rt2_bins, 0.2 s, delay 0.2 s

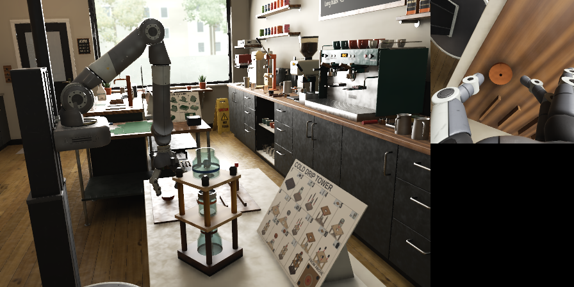R 389 9 840, 2 1 -100, 90 44 2, 78, tips 0 -51 176, 30 122 159, 0 50 178, -30 123 158. Base. Camera 119 -1527 1427, 30 92 -25, 95 -32 -4

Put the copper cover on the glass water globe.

0 127 127 115 128 128 128 134 128 131 128 128 127 129 128 125 128 128 128 128 128 128 128
